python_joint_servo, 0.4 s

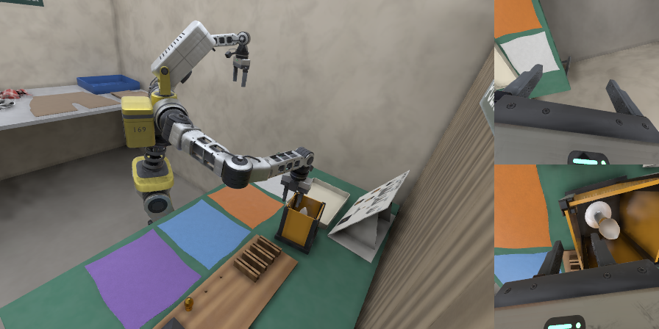R joints 74 67 -75 82 -96 89 -23, 463 -441 987, 0 0 -100, 60 -80 0, 48. L joints 145 27 -124 72 -44 102 -144, 453 190 1312, 0 0 -100, 0 100 0, 110. Torso joints 479. Base. Camera -99 -1059 1596, 41 76 -50, 91 -41 13
right.servo_j([1.293, 1.177, -1.310, 1.428, -1.674, 1.557, -0.404])
right.gripper.move(0.048)
left.servo_j([2.524, 0.465, -2.165, 1.261, -0.773, 1.774, -2.521])
left.gripper.move(0.110)
torso.move(0.479)
base.move(0.000, 0.000, 0.000)

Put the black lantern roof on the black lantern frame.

right.servo_j([1.360, 1.255, -1.263, 1.503, -1.641, 1.670, -0.406])
left.servo_j([2.525, 0.465, -2.165, 1.262, -0.773, 1.774, -2.520])
